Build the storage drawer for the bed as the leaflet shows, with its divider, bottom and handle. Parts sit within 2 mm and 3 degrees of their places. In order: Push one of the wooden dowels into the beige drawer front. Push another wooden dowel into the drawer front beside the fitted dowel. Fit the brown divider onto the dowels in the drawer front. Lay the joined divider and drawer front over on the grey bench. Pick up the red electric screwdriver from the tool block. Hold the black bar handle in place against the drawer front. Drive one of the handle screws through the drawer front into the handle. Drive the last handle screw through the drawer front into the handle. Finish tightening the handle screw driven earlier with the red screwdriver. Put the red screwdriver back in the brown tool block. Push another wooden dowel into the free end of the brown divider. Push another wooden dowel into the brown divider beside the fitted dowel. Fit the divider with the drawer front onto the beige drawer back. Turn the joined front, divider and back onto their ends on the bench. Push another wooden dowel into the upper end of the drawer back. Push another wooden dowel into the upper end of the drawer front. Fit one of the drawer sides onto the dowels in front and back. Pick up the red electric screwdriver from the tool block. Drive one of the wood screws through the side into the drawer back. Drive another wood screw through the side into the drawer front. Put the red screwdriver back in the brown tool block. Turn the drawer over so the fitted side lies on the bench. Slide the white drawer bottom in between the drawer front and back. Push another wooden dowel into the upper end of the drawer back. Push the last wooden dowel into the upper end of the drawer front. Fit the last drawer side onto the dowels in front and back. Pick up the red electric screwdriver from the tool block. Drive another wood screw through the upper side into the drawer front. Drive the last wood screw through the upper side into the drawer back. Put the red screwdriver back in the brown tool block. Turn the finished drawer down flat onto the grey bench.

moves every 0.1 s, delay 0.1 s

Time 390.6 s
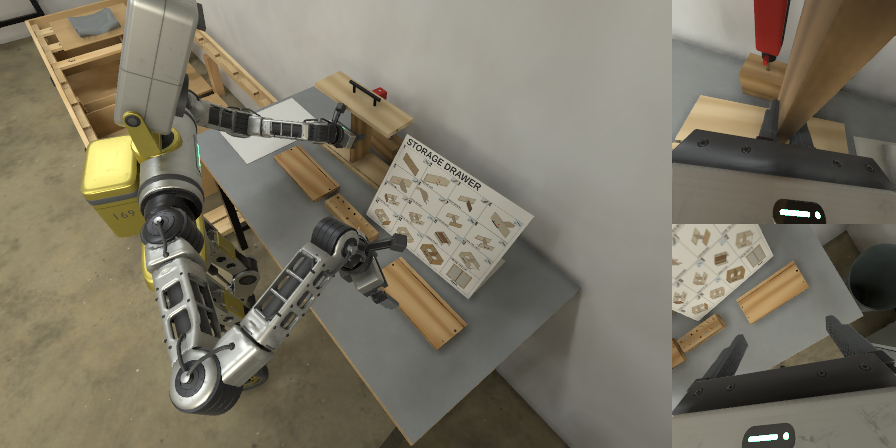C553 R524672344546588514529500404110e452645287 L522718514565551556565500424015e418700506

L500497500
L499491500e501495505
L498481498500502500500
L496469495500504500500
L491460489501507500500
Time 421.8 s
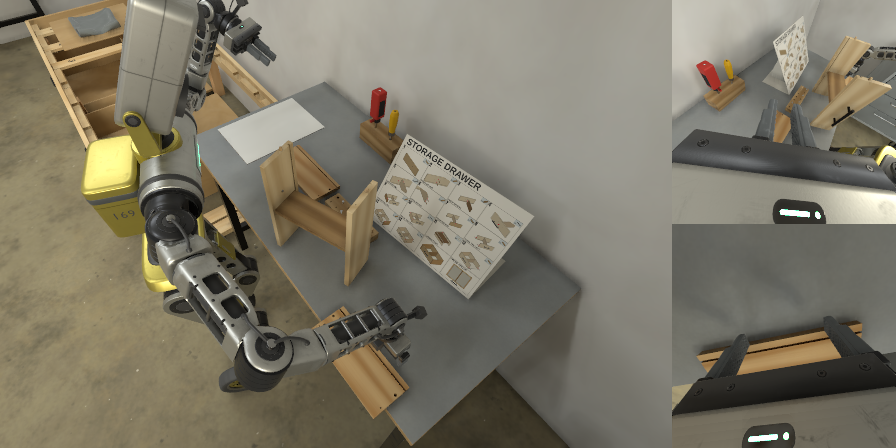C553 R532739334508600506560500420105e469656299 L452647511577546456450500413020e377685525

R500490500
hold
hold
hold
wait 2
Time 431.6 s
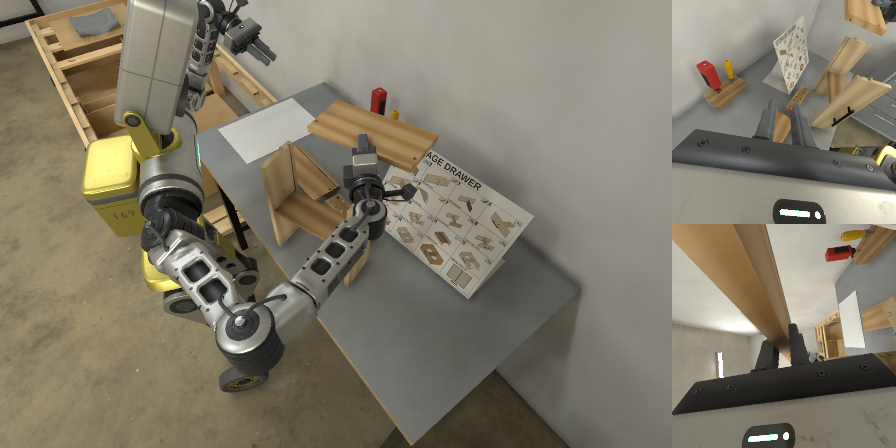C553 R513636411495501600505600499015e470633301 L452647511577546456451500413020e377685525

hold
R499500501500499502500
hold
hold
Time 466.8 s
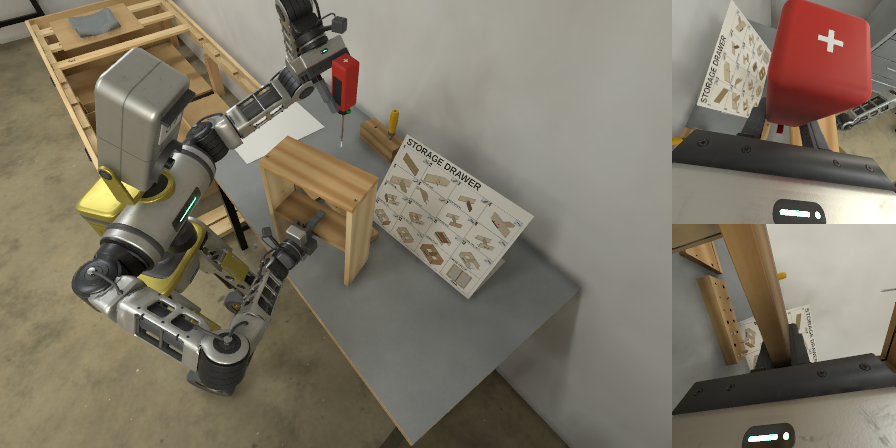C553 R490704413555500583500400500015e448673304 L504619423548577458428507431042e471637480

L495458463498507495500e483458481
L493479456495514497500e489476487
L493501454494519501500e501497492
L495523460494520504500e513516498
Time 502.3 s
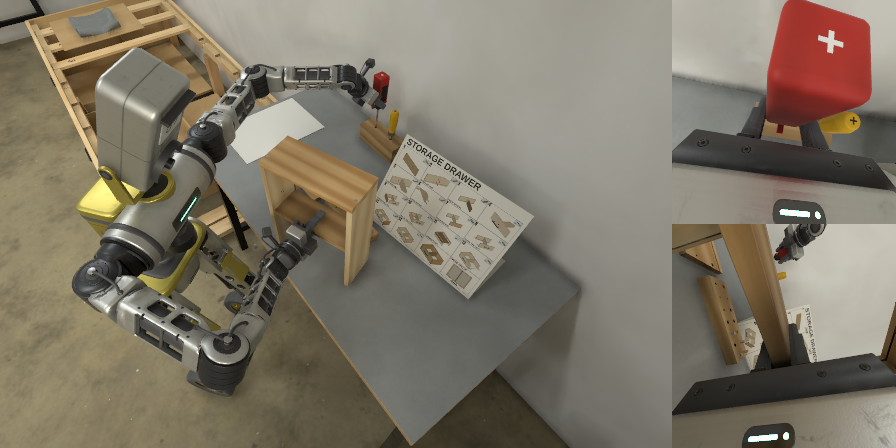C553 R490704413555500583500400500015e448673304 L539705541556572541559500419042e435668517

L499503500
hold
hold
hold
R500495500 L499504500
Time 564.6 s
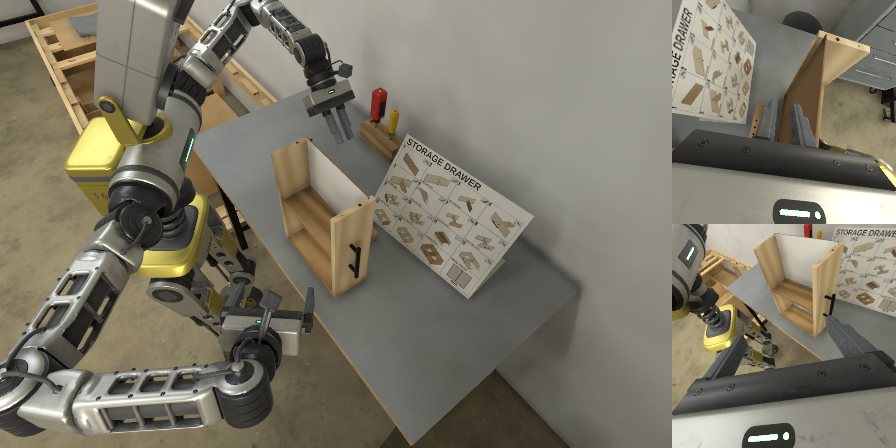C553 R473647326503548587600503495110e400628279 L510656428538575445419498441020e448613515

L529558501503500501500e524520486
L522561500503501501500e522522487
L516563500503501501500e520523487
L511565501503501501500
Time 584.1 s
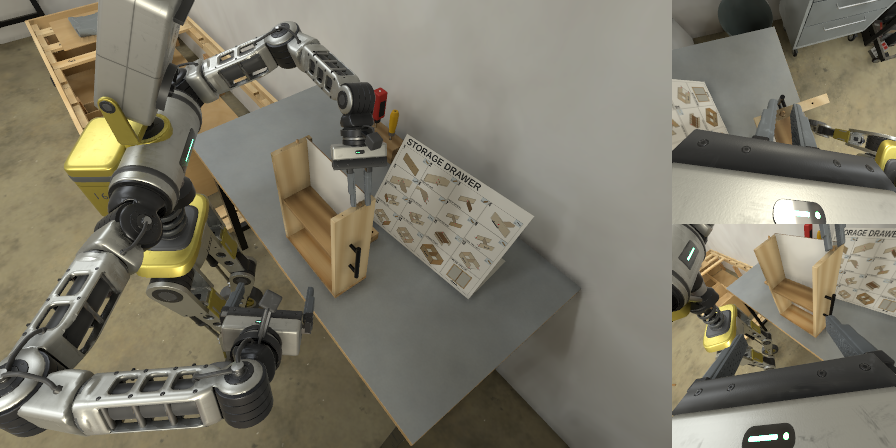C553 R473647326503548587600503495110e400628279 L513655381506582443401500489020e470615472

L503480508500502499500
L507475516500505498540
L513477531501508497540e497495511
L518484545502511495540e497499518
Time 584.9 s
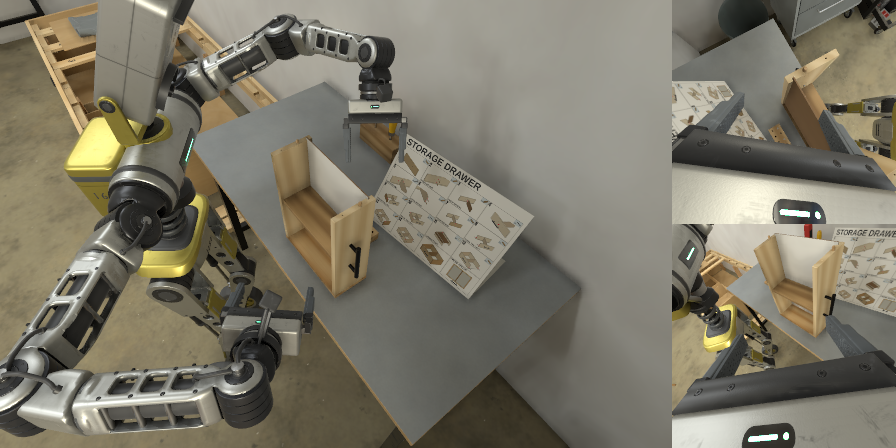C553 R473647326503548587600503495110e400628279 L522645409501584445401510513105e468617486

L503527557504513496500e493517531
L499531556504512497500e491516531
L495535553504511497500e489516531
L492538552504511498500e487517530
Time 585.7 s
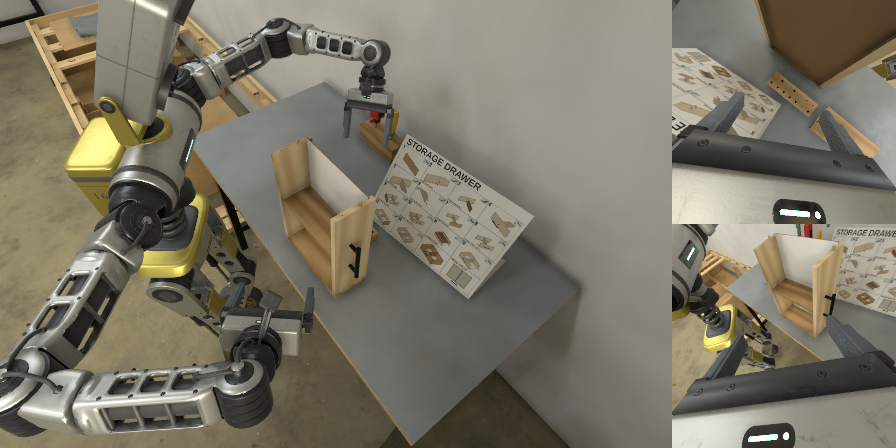C553 R473647326503548587600503495110e400628279 L518674454491589455413515547105e457631512

L481542544504510500500
L479543543504510501500
L477543543504510502500
L475543542504509502500e481512515
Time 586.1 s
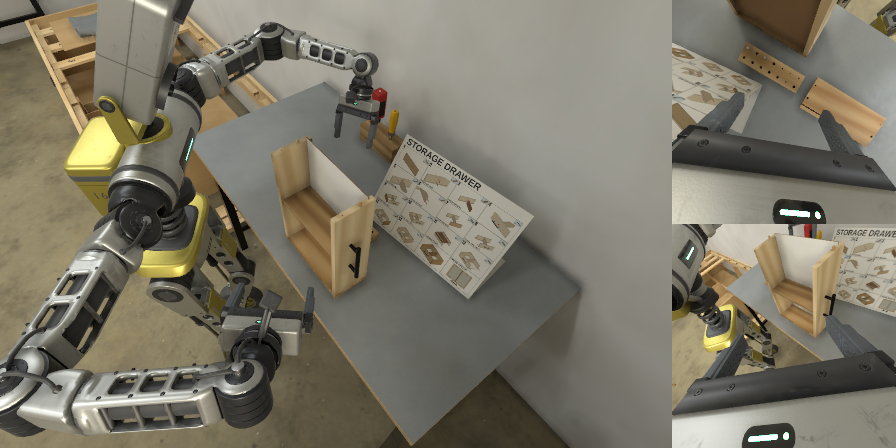C553 R473647326503548587600503495110e400628279 L509693473484591462421511560105e449639520

L474543541503509502500e483510514
L473543540503510502500
L473543539503510502500
L472543538503509503500
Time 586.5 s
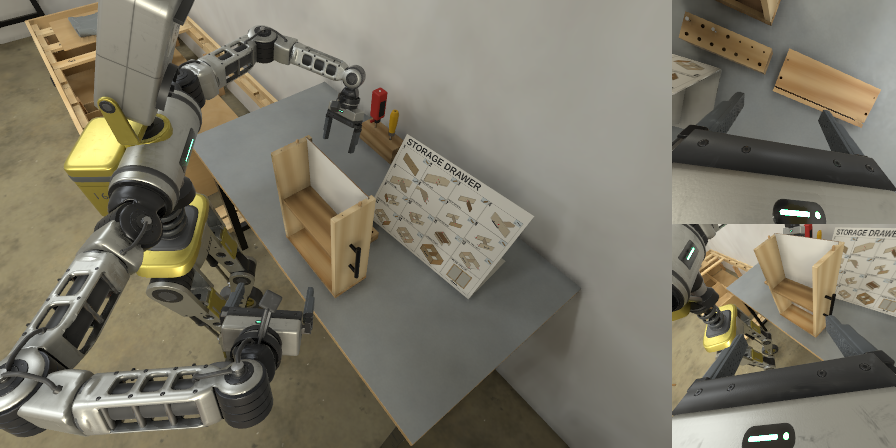C553 R473647326503548587600503495110e400628279 L498711491477592469430506571105e442644526

L473542535503508503500
L477541530502507502500
L484537520502505501500
L491531511501503501500e503509497
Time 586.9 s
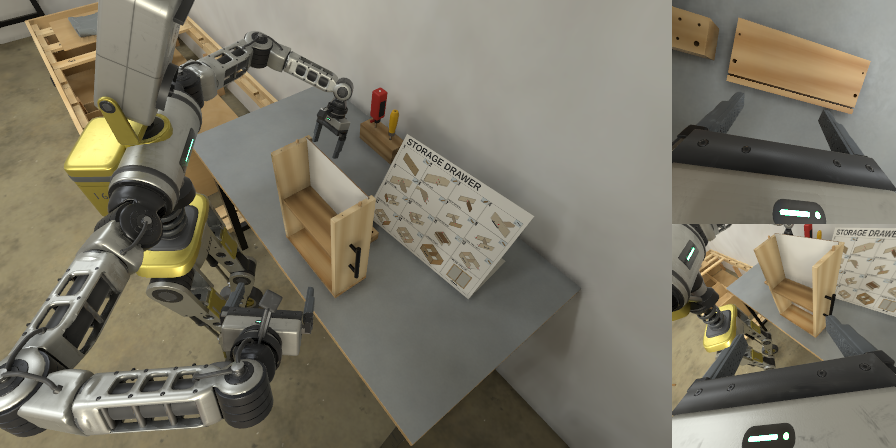C553 R473647326503548587600503495110e400628279 L487729505470592475439501579105e438650528

L497521504e505505496
L500512501
L500506500
hold
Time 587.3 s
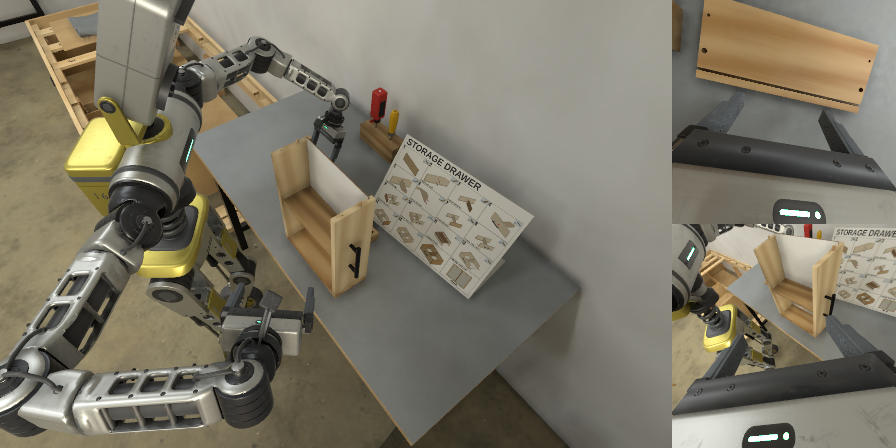C553 R473647326503548587600503495110e400628279 L486737507469592476440500580105e440652526

hold
hold
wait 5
L500503500
L501507500
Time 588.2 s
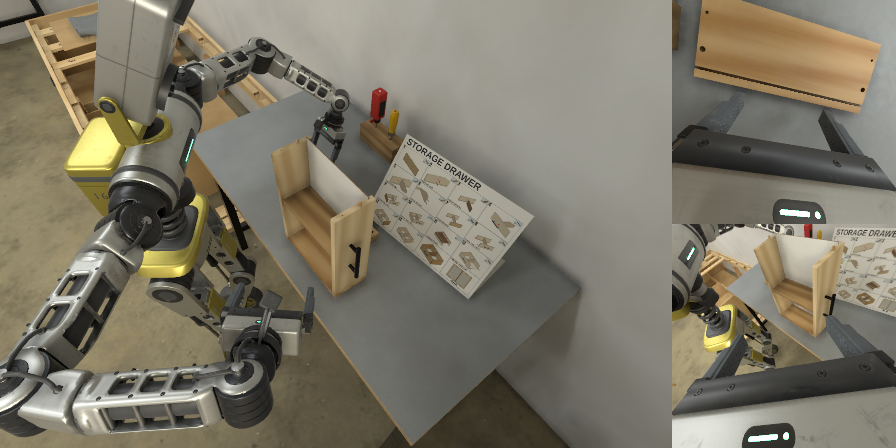C553 R473647326503548587600503495110e400628279 L486737507469592476440500580105e440652526

L501513499
L501517499500501500500
L501516500
L499513499
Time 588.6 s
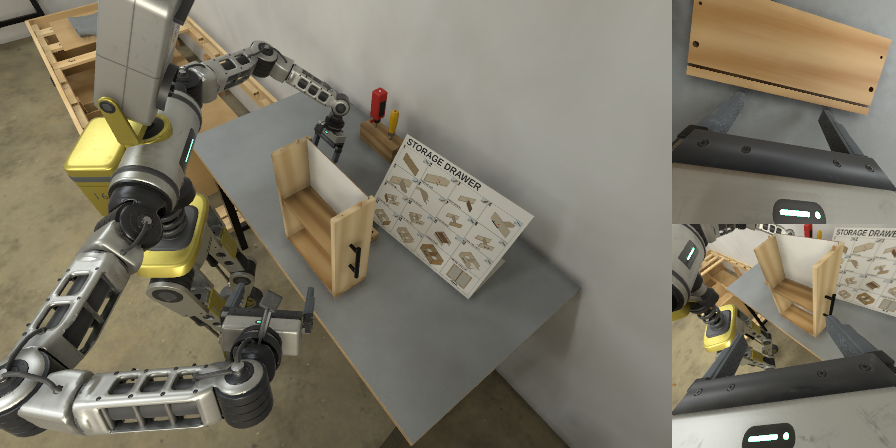C553 R473647326503548587600503495110e400628279 L486743506469592477441500580105e442655524

L494508495
L487504490
L478501483
L470500477
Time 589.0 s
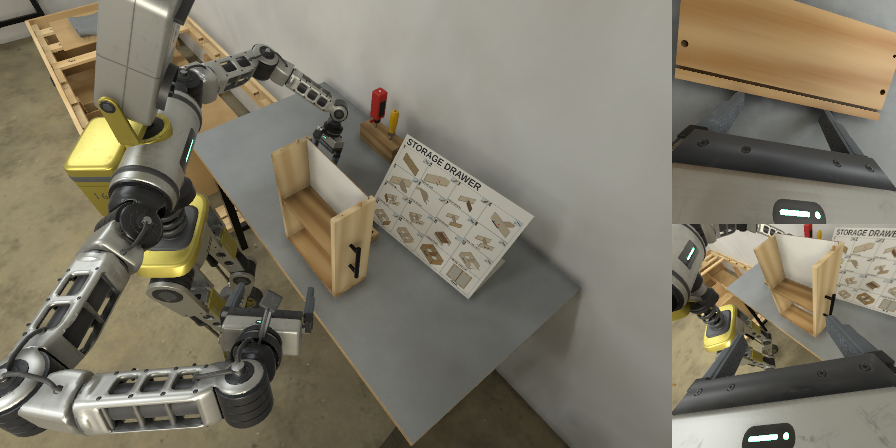C553 R473647326503548587600503495110e400628279 L483746504469592477441500581105e439655526

L467500473e483493511
L465500471e486493509
L464500471
L464499471
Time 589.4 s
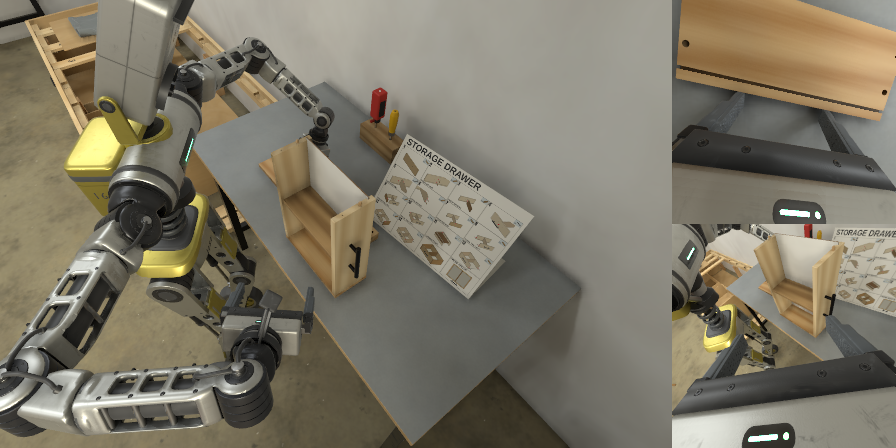C553 R473647326503548587600503495110e400628279 L468746492469592477441500581105e432653530

L464500471
L465500471
L464500471
L465500471
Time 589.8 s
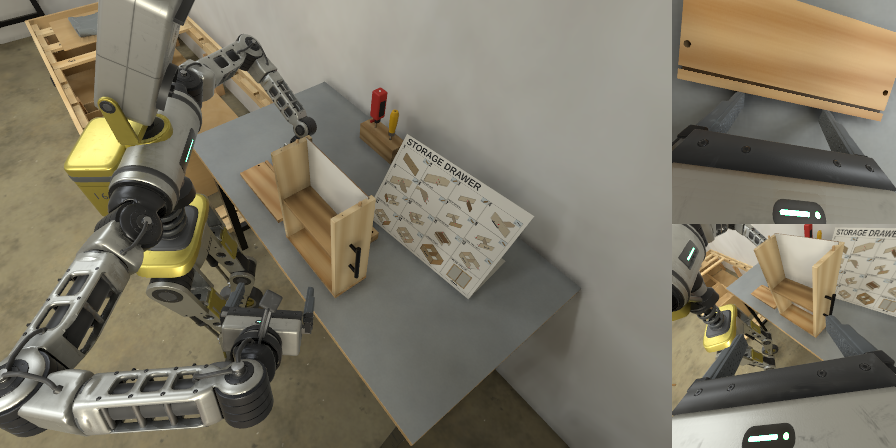C553 R473647326503548587600503495110e400628279 L453746480469592477441500581105e428653532

L465500472500499501500
L466500473
L471499476e503503498
L477500481
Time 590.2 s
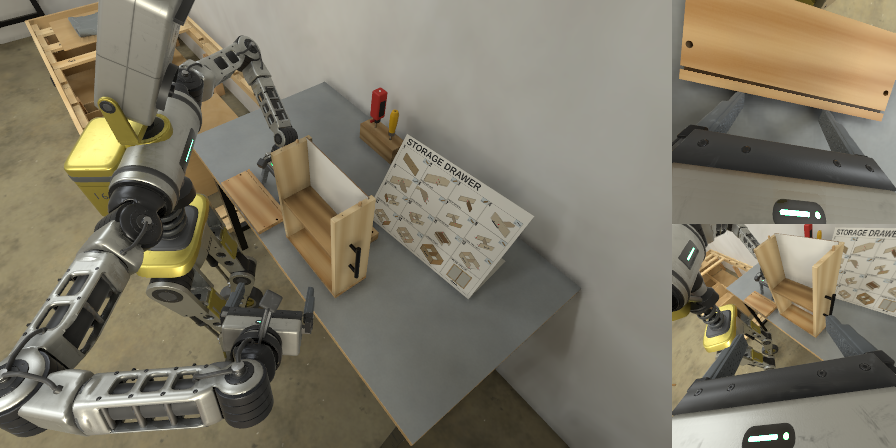C553 R473647326503548587600503495110e400628279 L439746468469592477440500580105e427654532

L486500488
L484500490
L483500490
L483500491
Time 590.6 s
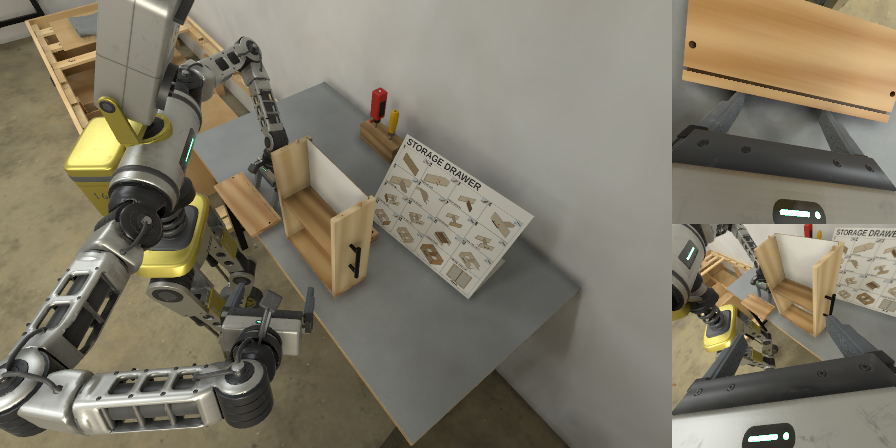C553 R473647326503548587600503495110e400628279 L437746466473594479440501580105e428654532

L485498492
L486494493
L488486494
L489478495
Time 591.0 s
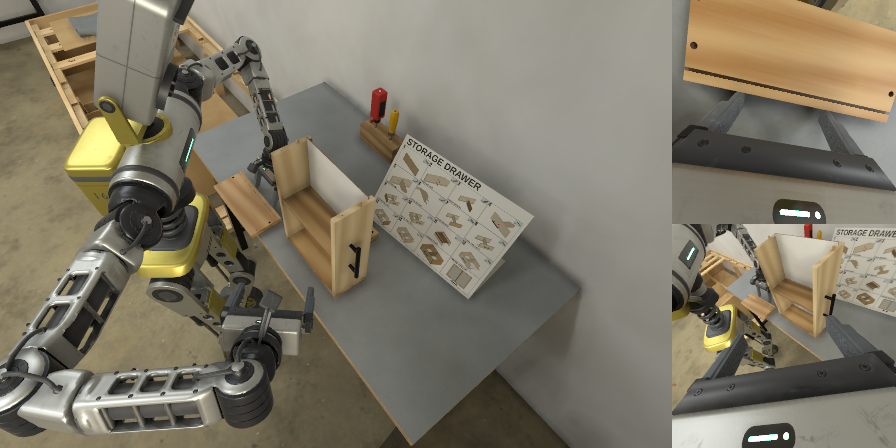C553 R473647326503548587600503495110e400628279 L437744466472594479440500580105e426653533

L493479497
L501483500
L501490500
hold
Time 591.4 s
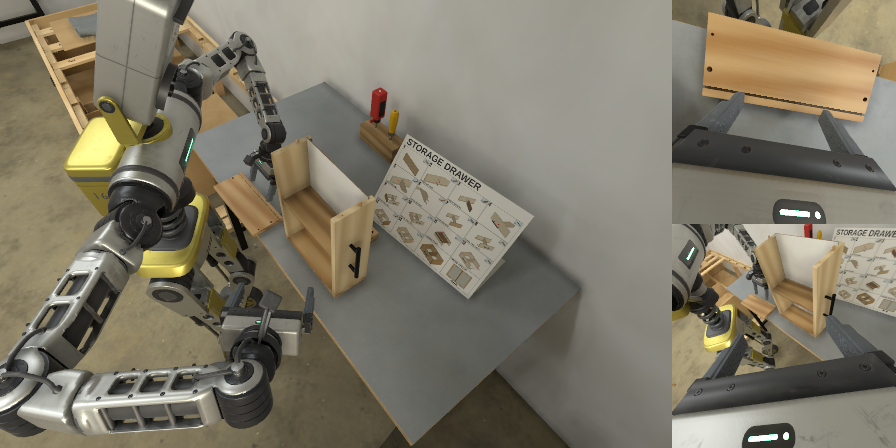C553 R473647326503548587600503495110e400628279 L435736464469592477440500580105e424651534

hold
hold
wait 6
B499500500
B491500500
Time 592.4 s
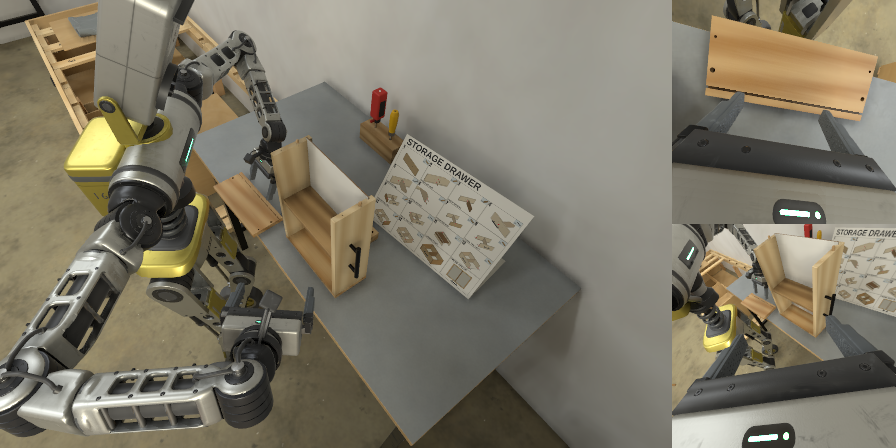C553 R473647326503548587600503495110e400628279 L435735464469592477440500580105e424651534

B477500500
B462500500
B454500500
B457500500
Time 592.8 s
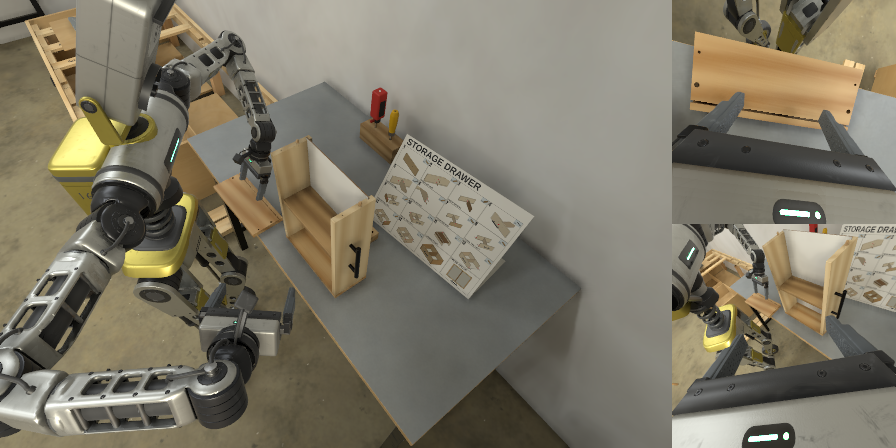C553 R459647326503548587600503495110e386628279 L421735464468592477440500580105e410651534

B469500500
L501501500500500500500 B486500500
hold
hold
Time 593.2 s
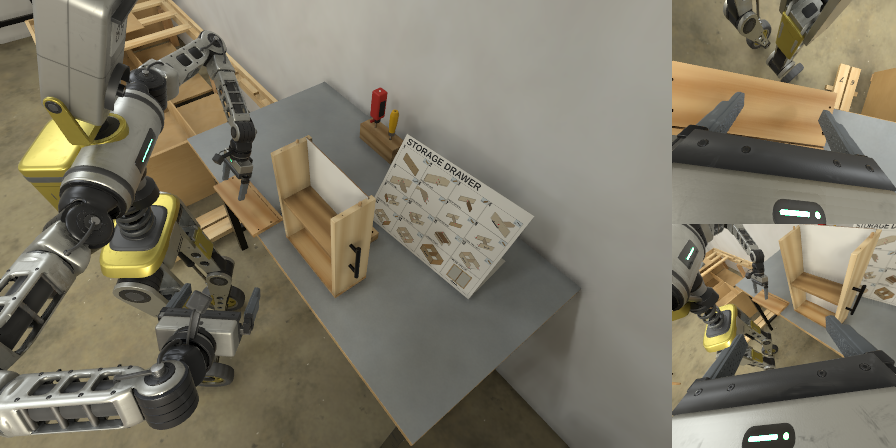C553 R451647326503548587600503495110e378628279 L412735464469592477440500580105e401651534

hold
hold
hold
hold
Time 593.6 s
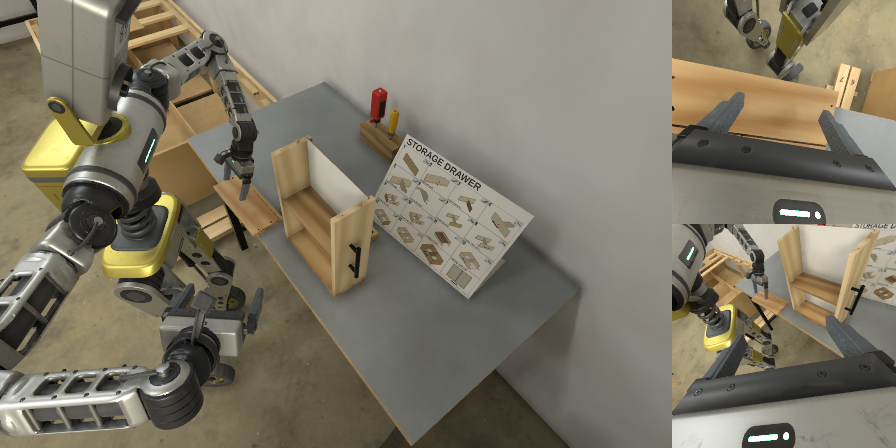C553 R451647326503548587600503495110e378628279 L413735464469592477440500580105e402651534

L504500496501495500470
L508499491503489499500
L514498485505482498500
L520497479507475498500
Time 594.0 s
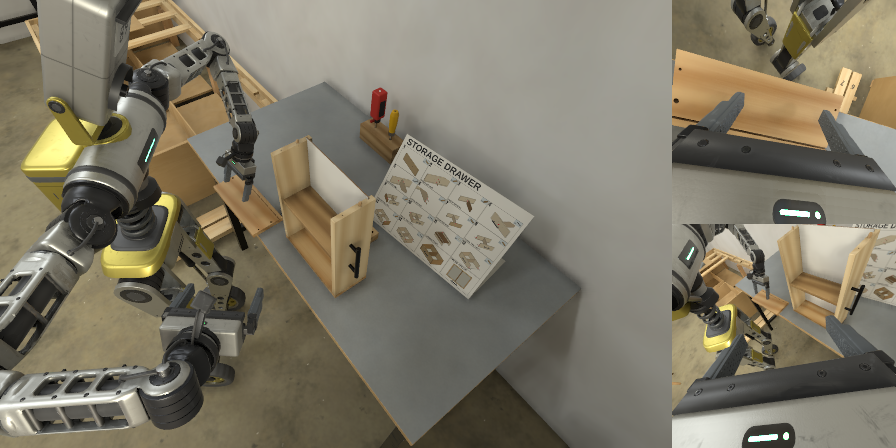C553 R451647326503548587600503495110e378628279 L416735461474593476429498570105e404652533

L523497476507469498500
L525497474506467498500
L525496474505466498500
L525496474504465497500
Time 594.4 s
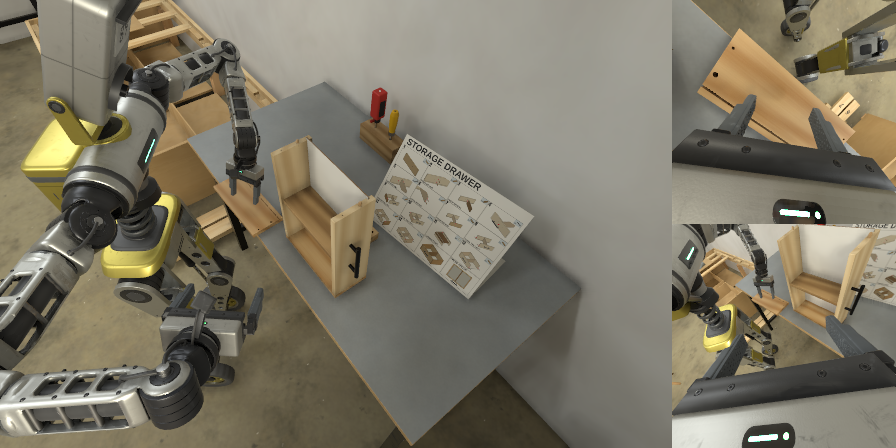C553 R451647326503548587600503495110e378628279 L425734451486596476407495536075e411654529

L526496473502465497500e522509484
L526496473501464498500
L527496473500464498500
L526497473499464498500
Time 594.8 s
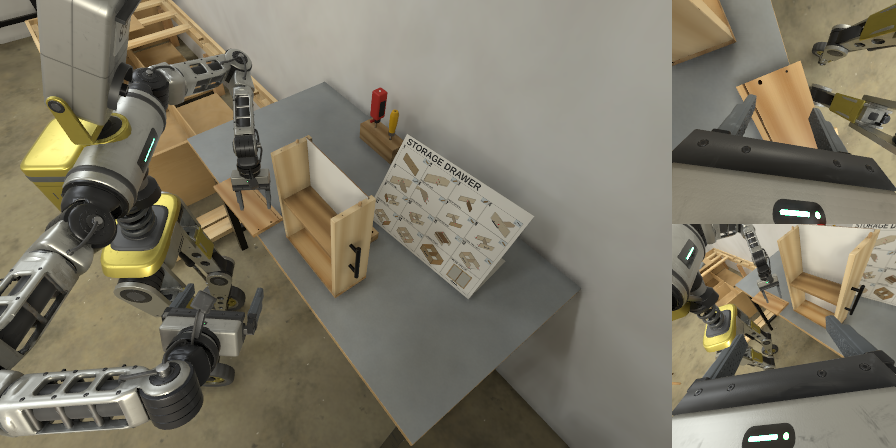C553 R451647326503548587600503495110e378627279 L438732438504597476402499479075e423660520

L524498475497467497500
L521501478497471498500
L514509485497479499500
L508515492498488499500
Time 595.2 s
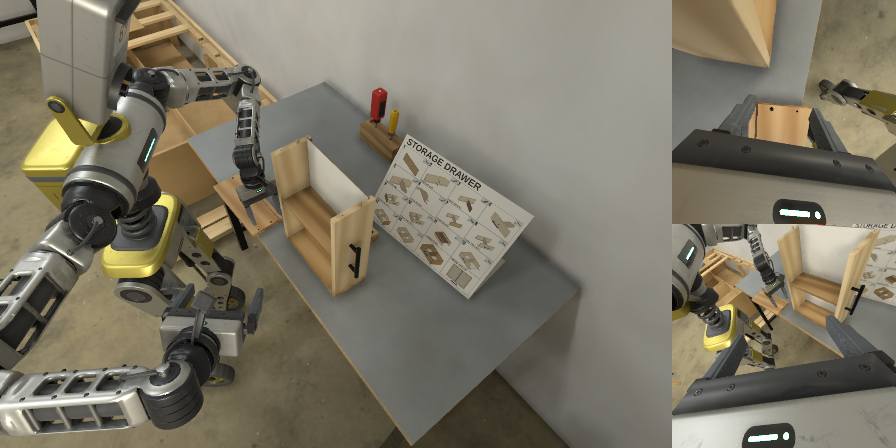C553 R451647326503548587600503495110e378627279 L446733429517596477419500441075e428668512

L503515497499495499500
L501511499
L500506500
hold
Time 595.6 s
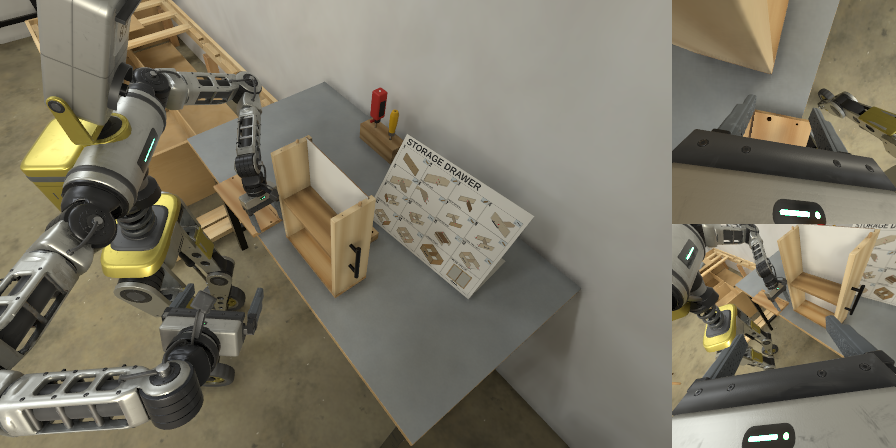C553 R451647326503548587600503495110e378627279 L447738428518596477422500437075e428671511

hold
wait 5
L500503500
L500507500
L499512500e501503498
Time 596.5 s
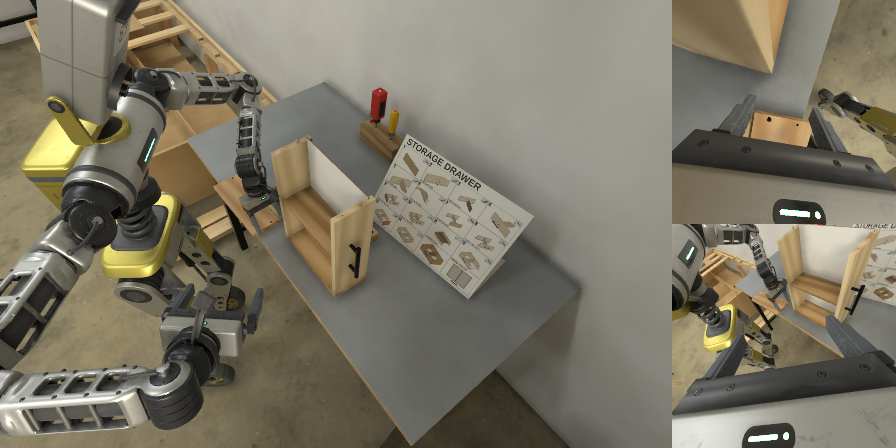C553 R451647326503548587600503495110e378627279 L447739428518595477422500438075e427671511

L499516501
L500516501
L498513501
L496508504
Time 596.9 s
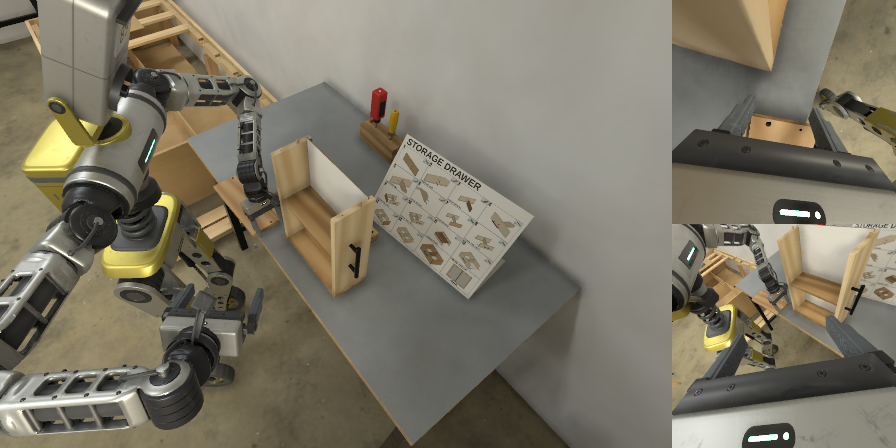C553 R451647326503548587600503495110e378628279 L447745429518596477422500438075e427674510

L493504507
L487502513500501500500
L483501517500502500500
L485500516500503500500
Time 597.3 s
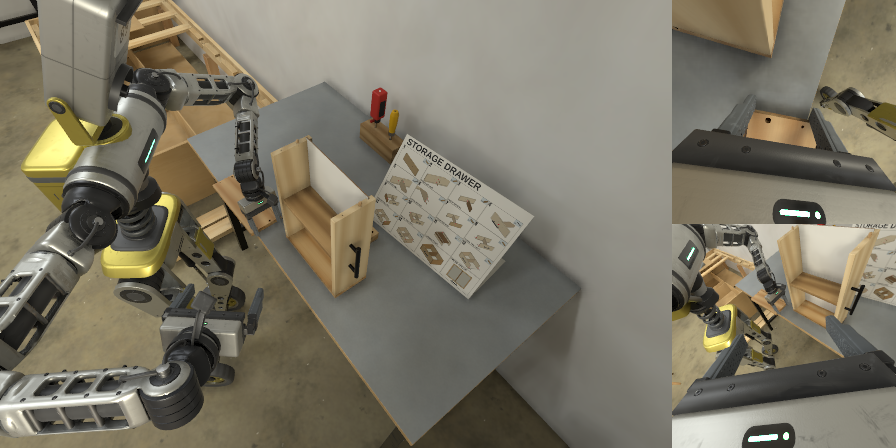C553 R451647326503548588600503495110e378628279 L442747433518595476421500439075e422673515

L490500511
L495501506
L498500502
L500498499
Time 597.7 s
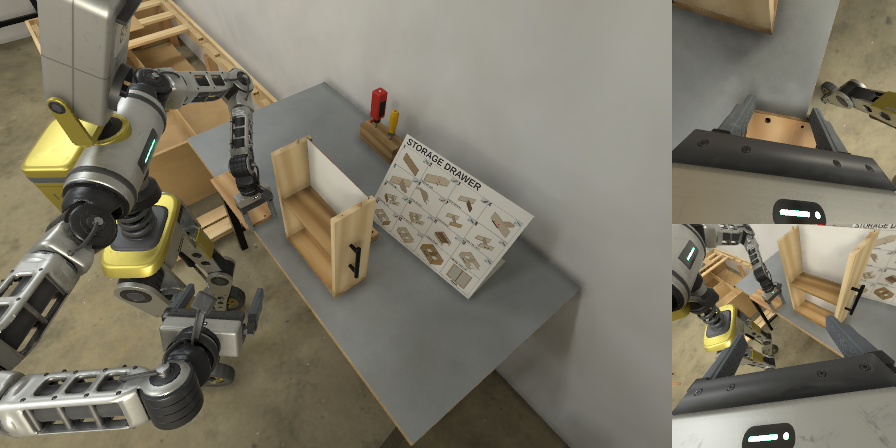C553 R451647326503548587600503495110e378628279 L439746436518595476420500440075e420672518

L502493497
L503484496
L503477496
L502478498
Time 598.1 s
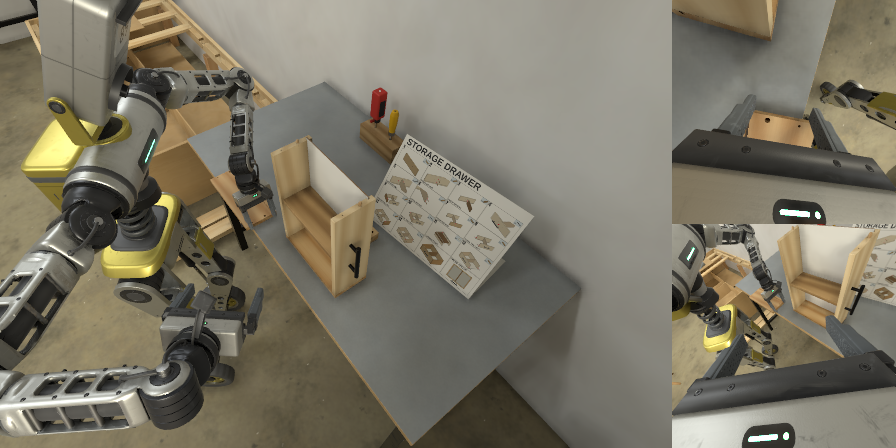C553 R451647326503548587600503495110e378628279 L440740435518595476420500440075e421670518

L501483499
L501491500
hold
hold
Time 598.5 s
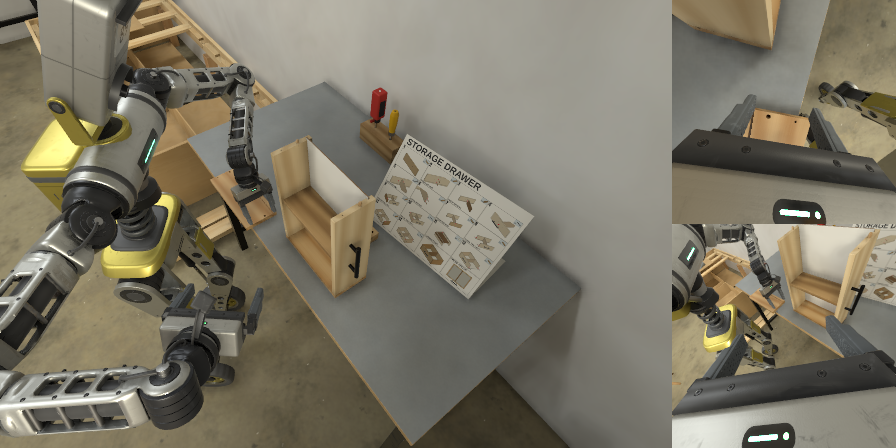C553 R451647326503548587600503495110e378628279 L440736435518595476420500440075e422668518

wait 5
L501500500
hold
hold
hold
hold
L500500506501496502530
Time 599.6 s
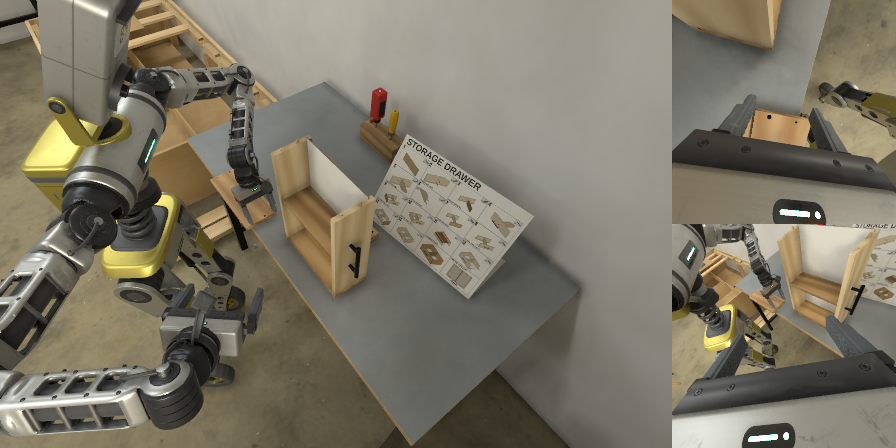C553 R451647326503548587600503495110e378628279 L441736435518595476420500440075e422668518

L500500513501490503500e496494505
L500500524502481505500
L499500532503473508500
L498500536503469509500
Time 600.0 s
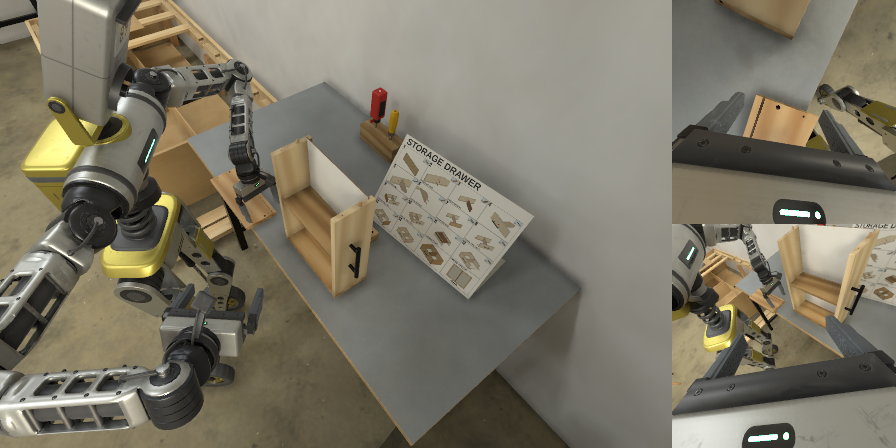C553 R451647326503548587600503495110e378628279 L441736444516597483438496421105e418665522

L497499537503467508500
L496497536502467507500
L495496534502466507500
L494496532502466507500
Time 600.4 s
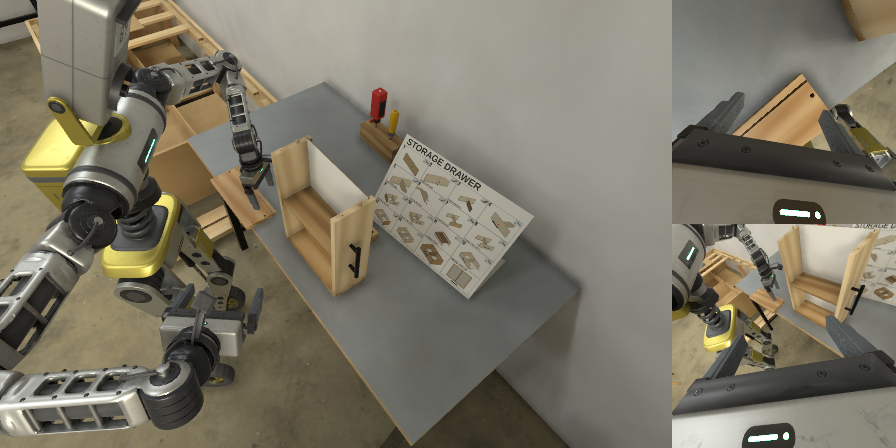C553 R451647326503548587600503495110e378628279 L439735459511599493484494401105e409661529

L492496530502466506500
L491495528502466505500
L491495526501467505500
L491497522501469505500
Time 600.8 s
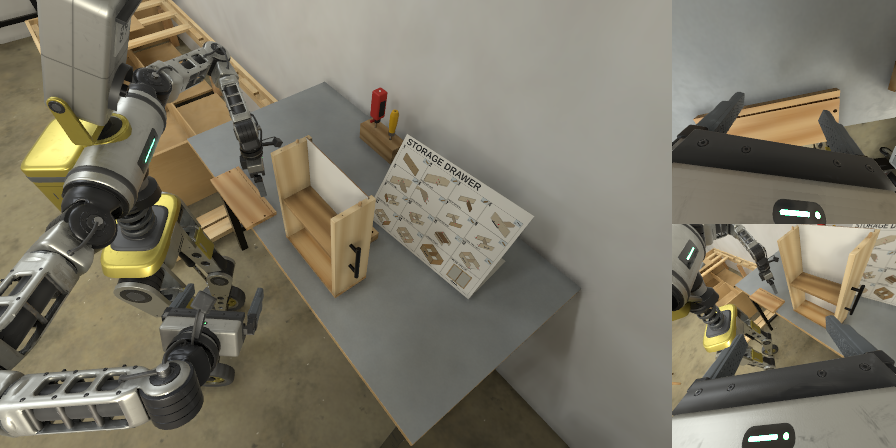C553 R451647326503548587600503495110e378628279 L435733472504600499534497406105e400657533

L492501518501473504500
L494508512501482503500
L496514507500490501500
L498515502500496501500e503502499
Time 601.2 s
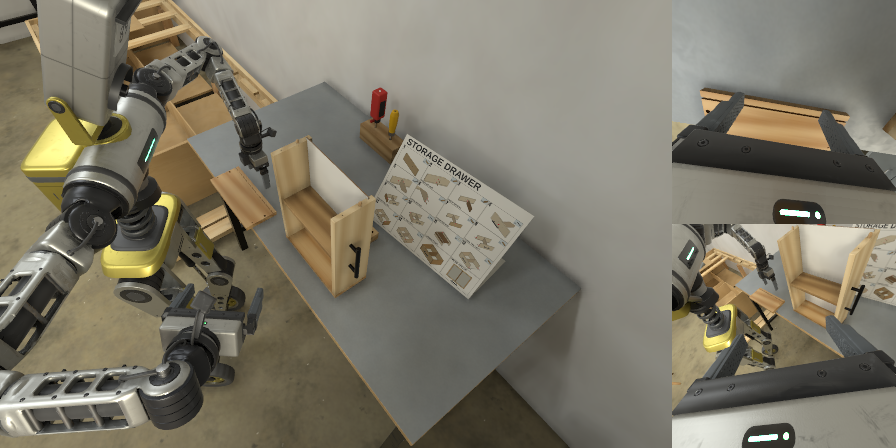C553 R451647326503548587600503495110e378628279 L433735477500600500558500419105e397655534

L500511500
L501506500500500500500
L500502500
hold
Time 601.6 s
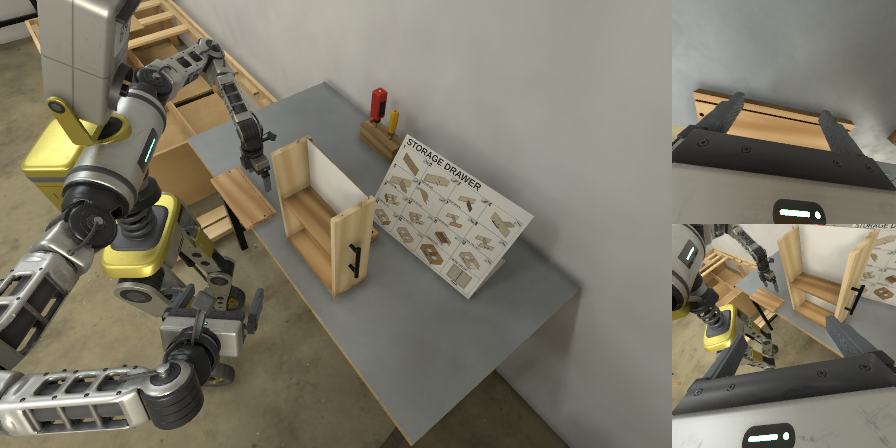C553 R451647326503548587600503495110e378628279 L432739477500600500560500420105e398656534

hold
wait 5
L500504500
L500508500
L499514500
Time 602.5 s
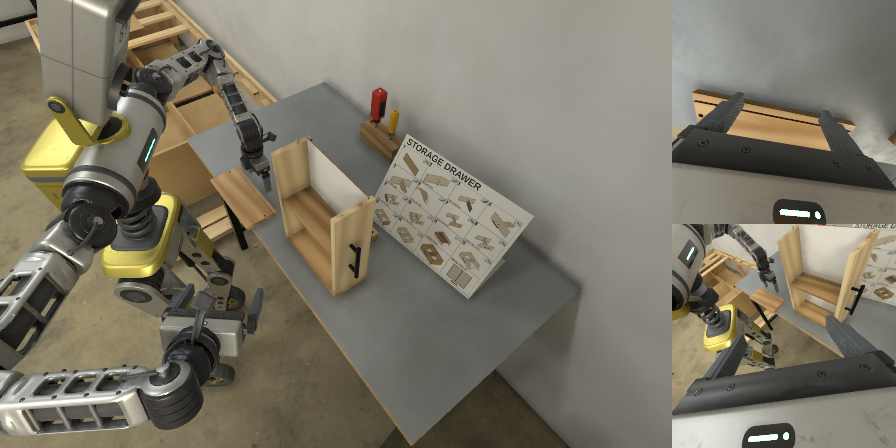C553 R451647326503548587600503495110e378628279 L433740477500600500560500420105e398657534

L499517500
L499516500
L497512498
L491507495
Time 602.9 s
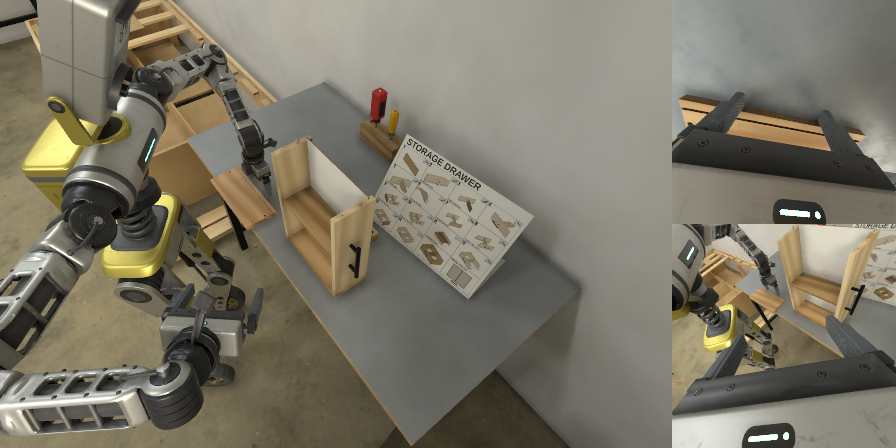C553 R451647326503548587600503495110e378628279 L432747477500600500560500420105e399660533

L486503492
L486500492
L487500493
L492500496500501500500
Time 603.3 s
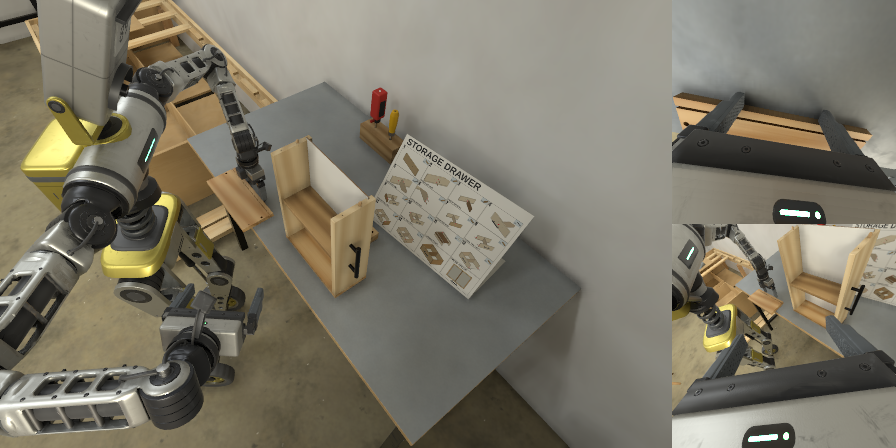C553 R451647326503548587600503495110e378628279 L427747474500600500560500420105e398661532

L497500499
L501497501
L503493502
L504485503
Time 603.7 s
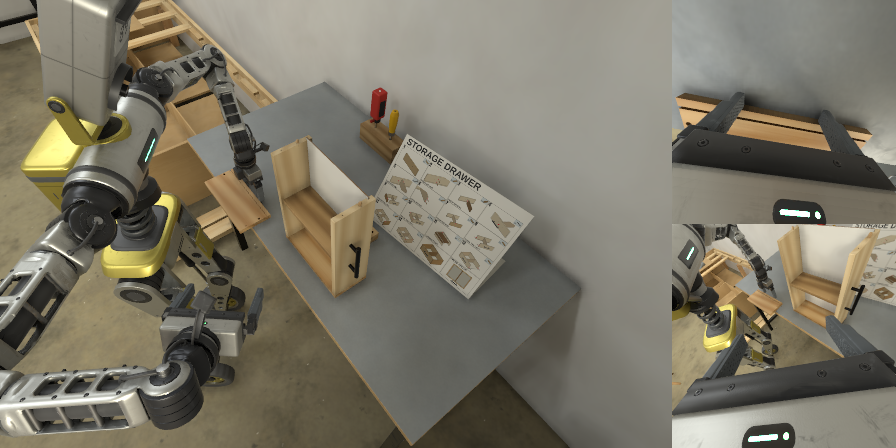C553 R451647326503548587600503495110e378628279 L426746474500600500560500420105e398660533

L504478503
L503478502
L501483501
L500490500
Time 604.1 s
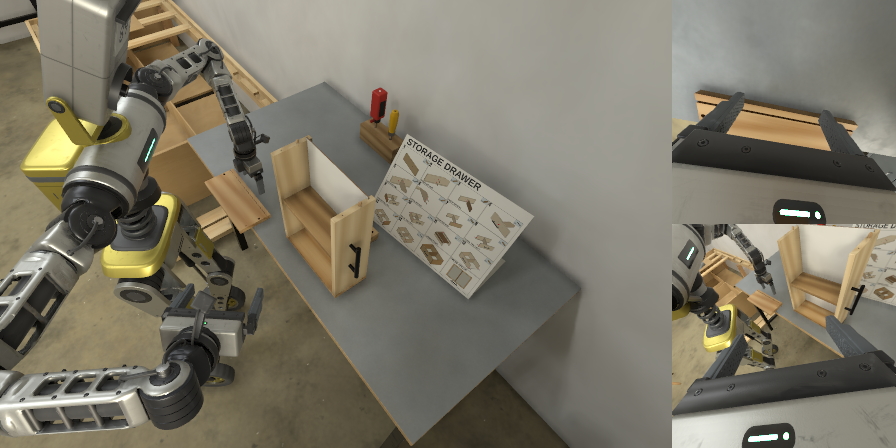C553 R451647326503548587600503495110e378628279 L427738475500600500560500420105e396657534

hold
hold
hold
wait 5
L503498509501499501500
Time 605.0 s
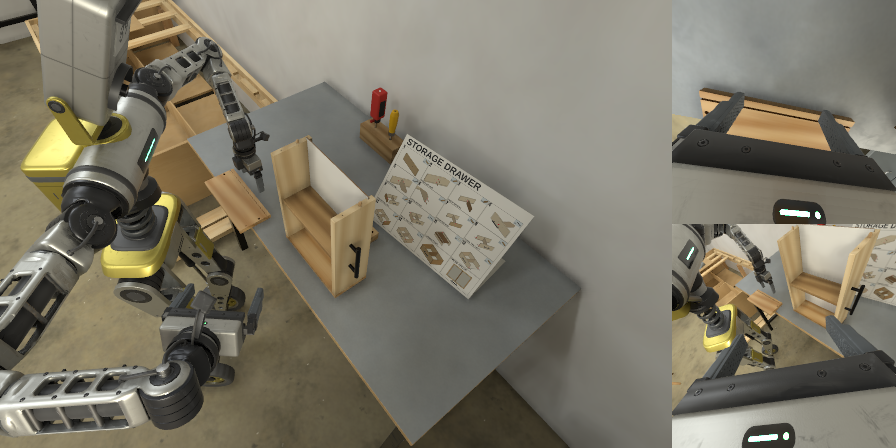C553 R451647326503548587600503495110e378628279 L427737475500600500560500420105e396656534

L507494520501499502500
L511488536502499503500
L514482548503498503500
L515475554502498503500
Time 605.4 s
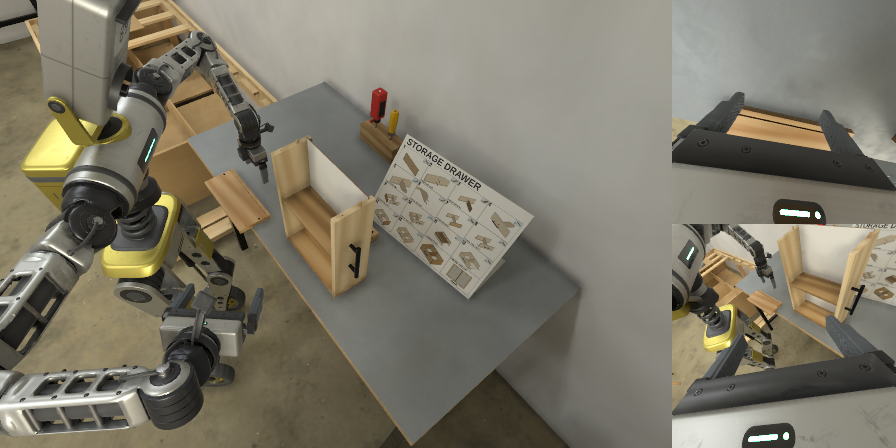C553 R451647326503548587600503495110e378628279 L432732489496600503561505421105e389649537

L514469555
L513463553
L512459550499500499500
L511457544498501498500
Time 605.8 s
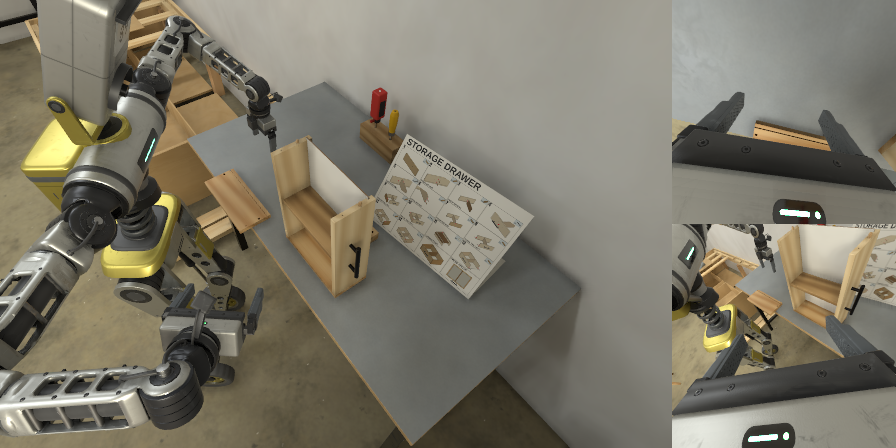C553 R451647326503548587600503495110e378628279 L437716511495600502562505422105e377639538

L509457537498502497500e479492499
L507466526499502497500
L505477516499502498500
L502489508500501499500
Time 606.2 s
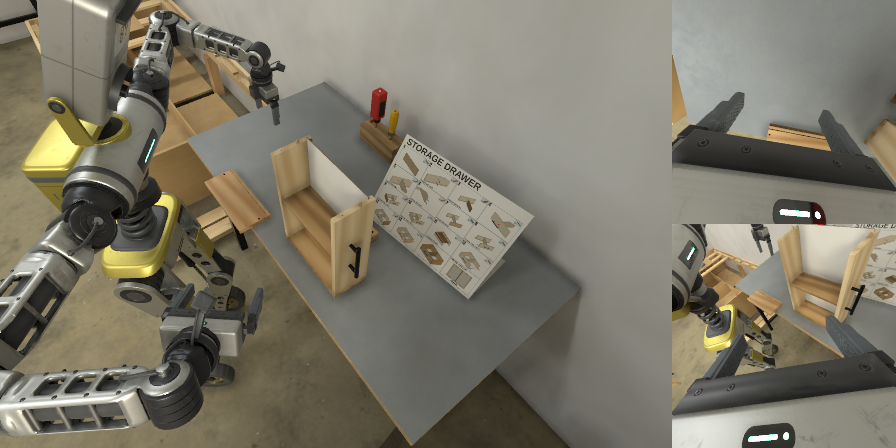C553 R451647326503548587600503495110e378628279 L440702523499600500560500420105e371637537

hold
hold
hold
B499500503
B493500512
